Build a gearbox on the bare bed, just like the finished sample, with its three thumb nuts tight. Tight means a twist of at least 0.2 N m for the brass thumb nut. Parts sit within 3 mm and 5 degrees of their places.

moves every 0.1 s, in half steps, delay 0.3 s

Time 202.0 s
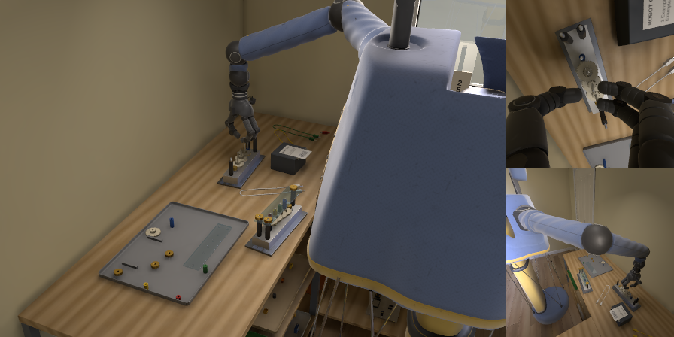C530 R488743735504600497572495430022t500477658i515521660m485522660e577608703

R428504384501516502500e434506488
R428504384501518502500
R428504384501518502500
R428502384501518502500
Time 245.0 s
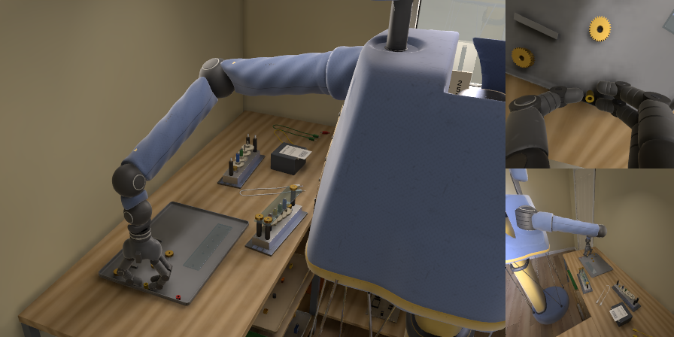C530 R421775560500600500600500494020t500478659i515520660m485521660e475642641

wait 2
Rt500505500i500496500m500495500
Rt500506500i500495500
Ri500495500m500495500
Rt500504500i500495500m500495500
Rt500503500i500495500m500495500
Rt500503500i500495500m500494500
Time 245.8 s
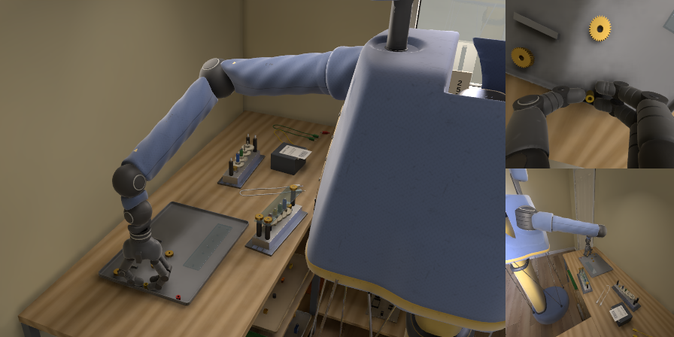C530 R421775560500600500600500494012t500483659i515517660m485517660e475642641

Rt500498499i500495500m500500499
Rt500498499i500495500
Rt500502498i500500499m500497498
Rt500504499i500500499m500496499
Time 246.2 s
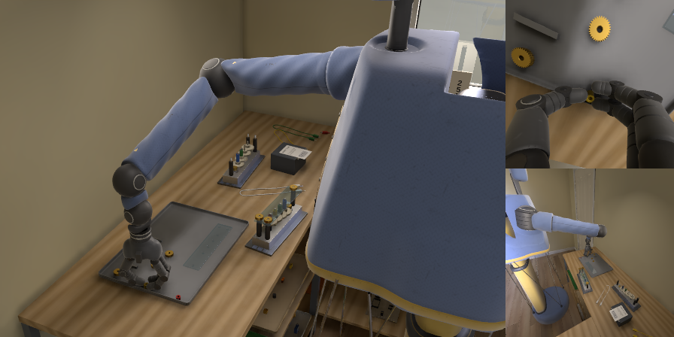C530 R422775560500600499600500494005t500485659i515511660m485514661e475642641

Rt500503499i500502499
Ri500501500
hold
hold
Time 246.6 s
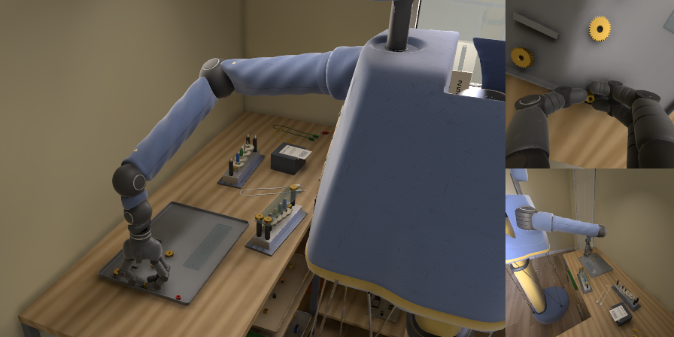C530 R422775560500600499600500494004t500485658i515509659m485514661e475642641

R499490498
R499478498m500496498
R501460498
R503446497t500501500
R504432505
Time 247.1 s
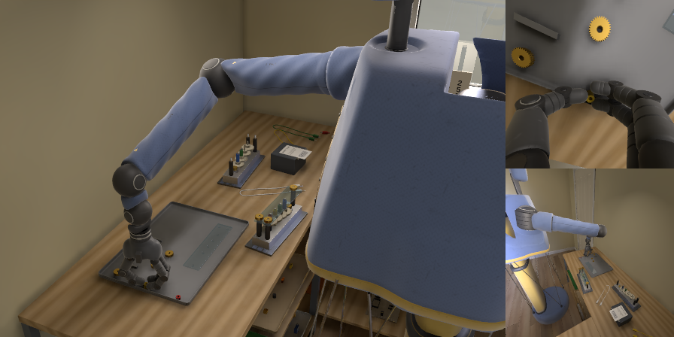C530 R421774560500600499600500494004t500485658i515510659m485514661e475641641

R508424519
R519426549501502498500
R534438580501504498500
R544456606499506498500e570464588
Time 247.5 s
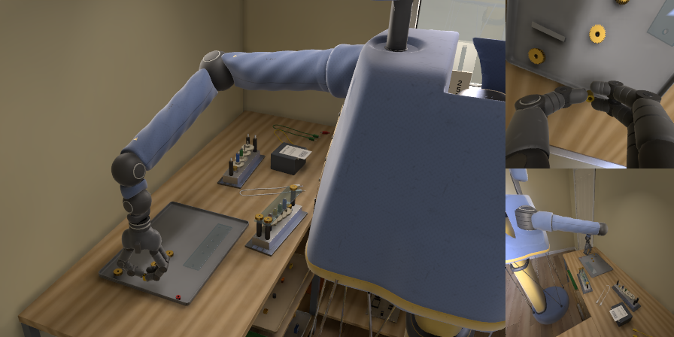C530 R422762561499600499600500494004t500485658i515510659m485514661e476633646

R550470621500508500500t500502499e584470594
R550482627500510500500e592476592
R551488629501512498500
R550490627501514498500
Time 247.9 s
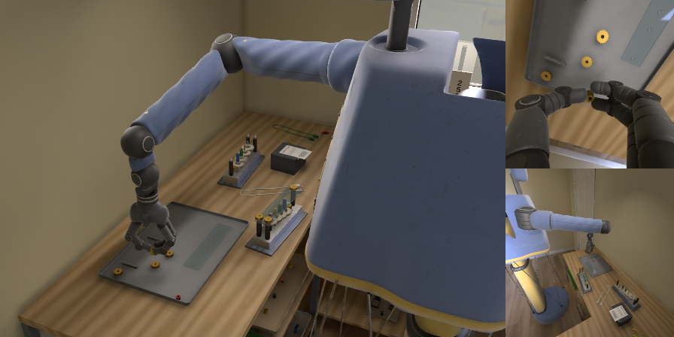C530 R429751579500600500600500491004t500485658i515510659m485514661e490625663

R552490624500514500500
R552490626500514500500e603486567
R551490629501514498500e601484560
R550490627501514498500e601488553
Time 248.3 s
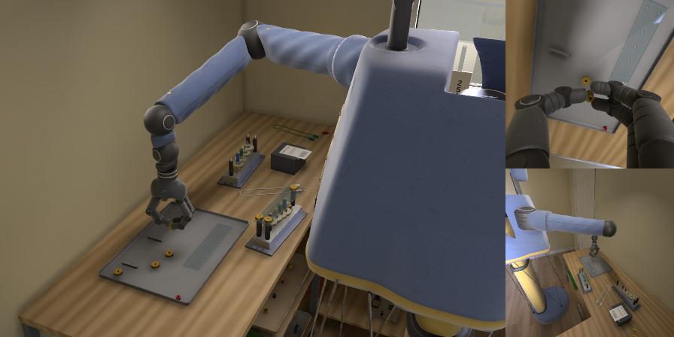C530 R440749606500600500598500482004t500485658i515510659m485514661e511622680

R552490626502516499500e607490550
R552490626502516499500e605490544
R550490627502516499500e603488538
R550490627500516500500e597488532
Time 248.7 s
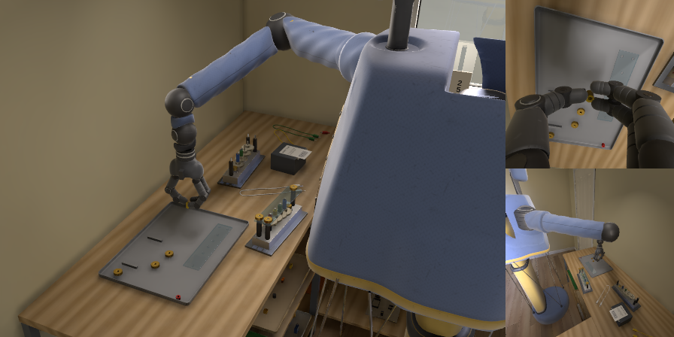C530 R450747634501600499596499472004t500485658i515510659m485514661e534618692

R550488627500516500500e593488527
R552490626502516499500e585494521
R552490626502516499500e584494517
R550488627502514499500e577496513
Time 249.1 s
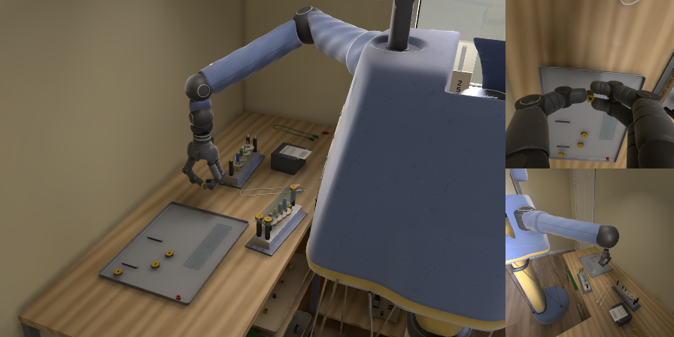C530 R460746658500600499592500462004t500485658i515510659m485514661e550616698

R550490627502514499500e567498509
R552488624502514499500e562498507
R552488626502514499500e553496503
R552490626502512499500e545498503
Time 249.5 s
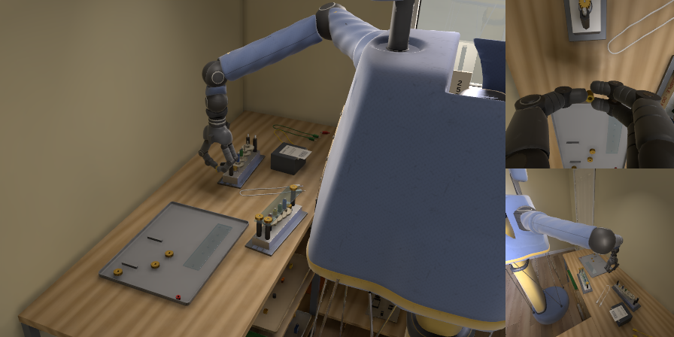C530 R472744688500600499587499451004t500485658i515510659m485514661e571614702

R550490627502512499500e534498500
R551494623502510499500e527506500
R548492619502510501500e519500501
R541506596e504506501
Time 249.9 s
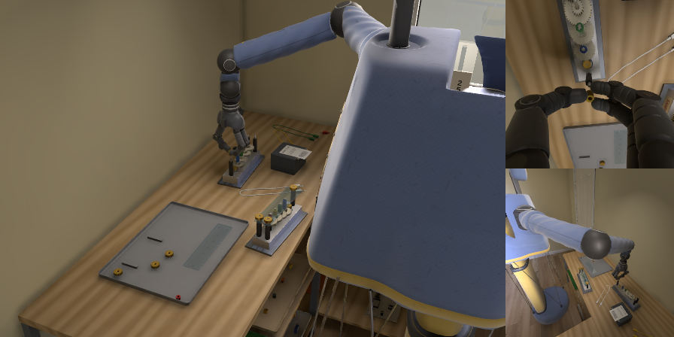C530 R481743712500600499583499444004t500485658i515510659m485514661e580613703

R530512573e492506500
R516520539504502499500e485512498
R506524515t500501500e483516499
R502516499502500499500
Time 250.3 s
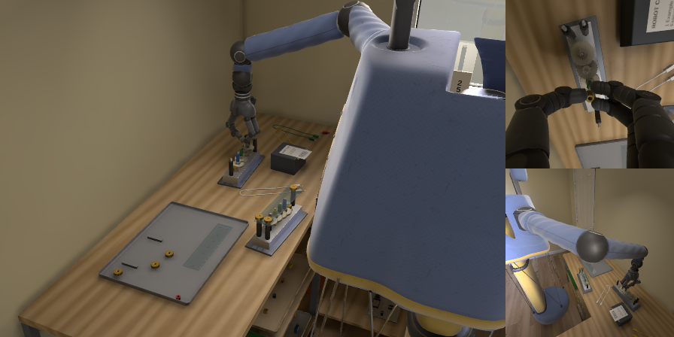C530 R492744739500600499579499438004t500485658i515510659m485514661e585613703

hold
hold
hold
hold
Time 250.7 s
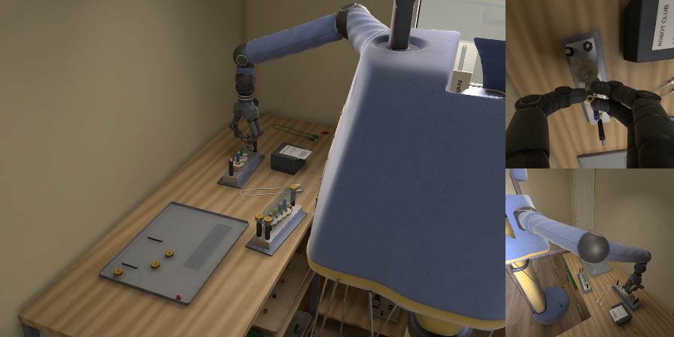C530 R493748743501600500578499438004t500485659i515510659m485514661e584615703

R501498496
hold
hold
hold
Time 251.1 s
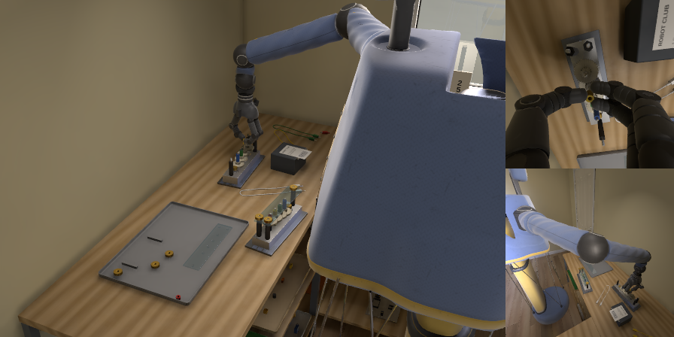C530 R493748743501600500578500438004t500485659i515510659m485514661e584615703

R501500498496500499500
R501504496492500500500
R499508496492500500500
R501510498
R503518497
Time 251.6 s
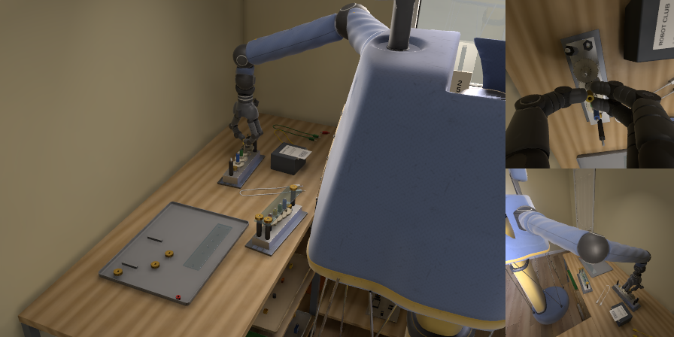C530 R493748742501600498578498438004t500485659i515510659m485514661e583615703

R503524497
R501522498
R501516498
R501508498
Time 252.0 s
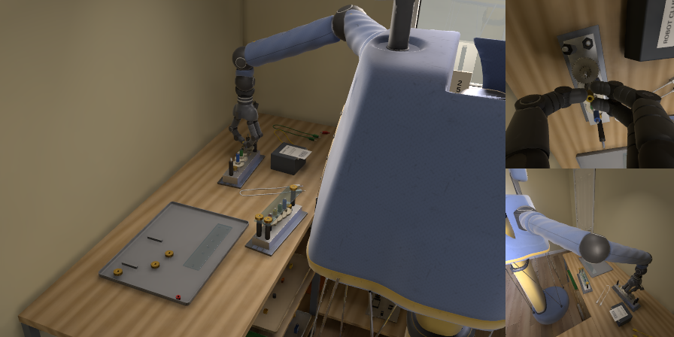C530 R493752742501600495578496438004t500485659i515510659m485514660e581617703

hold
R501498496
hold
hold
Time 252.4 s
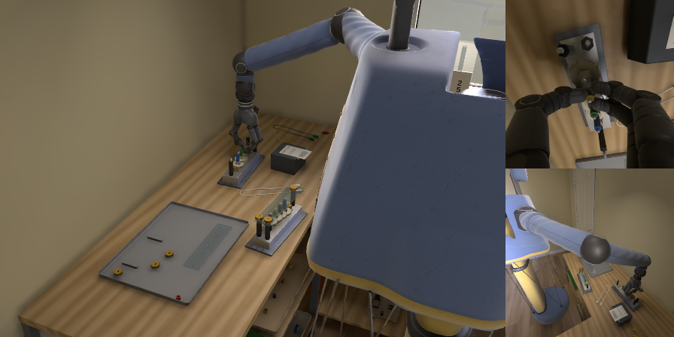C530 R493756742501600495578496438004t500485659i515510659m485514660e580618703

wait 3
Rm500498499
Rt500501500m500499500
Rt500498500i500502500m500501500
Rt500497500i500503500m500503500
Rt500495500i500505500m500504500
R501496498t500493500i500509500m500508500
Rt500486500i500517501m500514500
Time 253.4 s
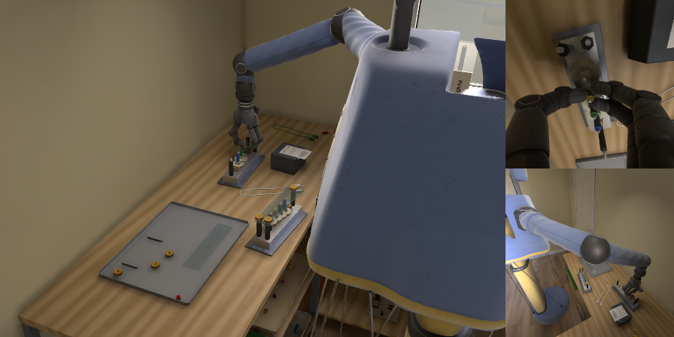C530 R493756742501600495578496438006t500484659i515511659m485514660e580618703

Rt500482503i500523506m500521506
Rt500482511i500520513m500519513
Rt500485514
Ri500506507m500506507
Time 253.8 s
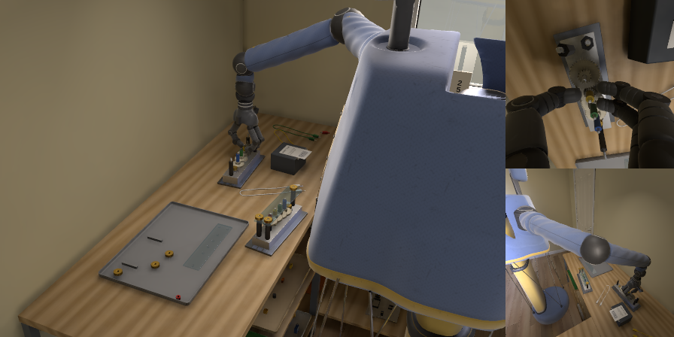C530 R493756742501600495578496438035t500470659i515527661m485528662e580618703

Ri500505505m500504504
Rm500503502
Rt500499501i500503502
Rt500501499
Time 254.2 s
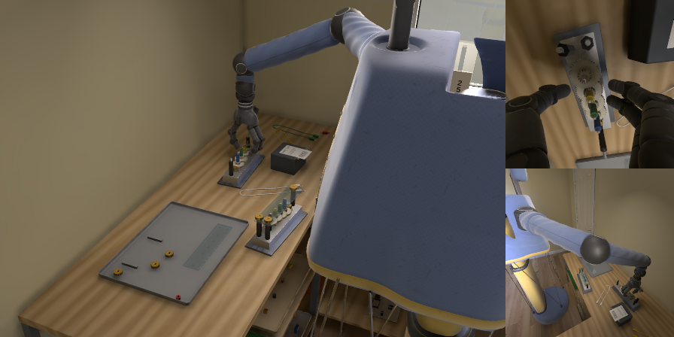C530 R493756742501600495578496438064t500455673i515541673m485542673e580618703

Rt500501499
Rt500500499
Rt500499500
hold
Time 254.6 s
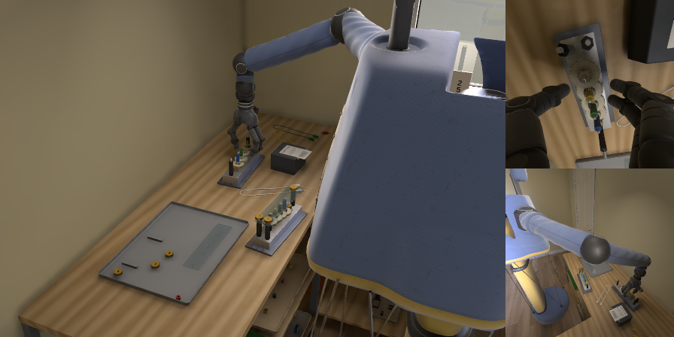C530 R493756742501600495578496438066t500455673i515544675m485544675e580618703

hold
R501486498
R501466498
R501450496
R500442494
R499448484
R494462458e501488502
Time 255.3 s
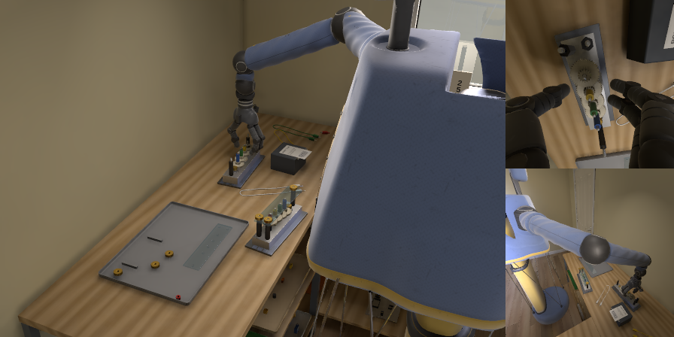C530 R493753742501600495578497438067t500454673i515544675m485544675e581617703

R485478427e500492500
R478486396500498500500e497496503
R476496376500496500500
R475500366500496500500
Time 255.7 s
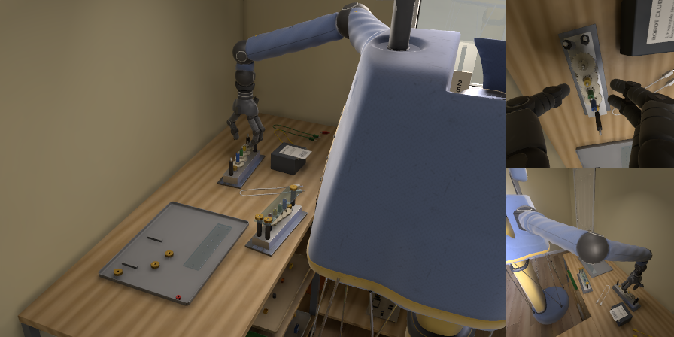C530 R492743737500600495578497438067t500454673i515544675m485544675e585613703

R474502364500496500500
R474504362500494500500e466506500
R474504362498494501500e460504499
R472504362498494501500e451508498
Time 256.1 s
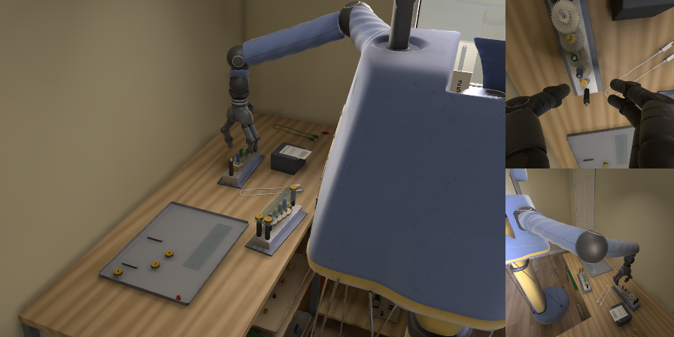C530 R487743711500600497580498440067t500454673i515544675m485544675e585614703

R474506362498494501500e449514496
R472502362498494501500e442510494
R472504364500494500500e431514491
R472504362500492500500e421514488
